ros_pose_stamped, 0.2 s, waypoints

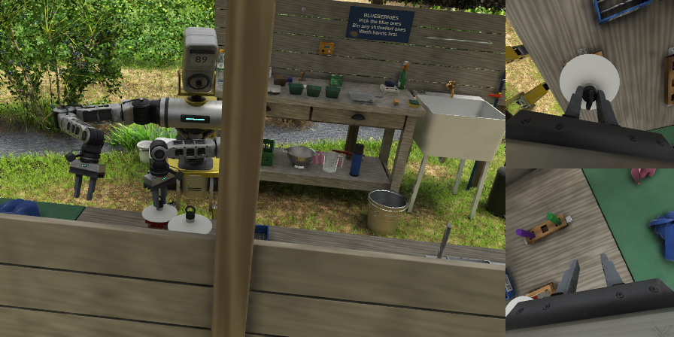R 451 -371 193, 38 -14 -91, -34 -94 0, 40. L 413 -110 155, 0 0 -100, 76 -65 0, 25. Base. Camera 1856 70 1012, -89 9 -44, 7 99 8
right_pose: {position: {x: 0.4512, y: -0.3705, z: 0.1932}, orientation: {x: 0.963, y: -0.171, z: 0.205, w: 0.036}}
right_gripper: {position: 0.0396}
left_pose: {position: {x: 0.4132, y: -0.1104, z: 0.1545}, orientation: {x: -0.907, y: -0.420, z: 0.000, w: 0.001}}
left_gripper: {position: 0.0251}
base: {forward: 0.0000, left: 0.0000, turn_left: 0.000}

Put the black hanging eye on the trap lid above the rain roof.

right_pose: {position: {x: 0.4514, y: -0.3706, z: 0.1932}, orientation: {x: 0.963, y: -0.171, z: 0.205, w: 0.036}}
left_pose: {position: {x: 0.4141, y: -0.1102, z: 0.1535}, orientation: {x: -0.983, y: -0.185, z: 0.000, w: 0.001}}
left_gripper: {position: 0.0165}
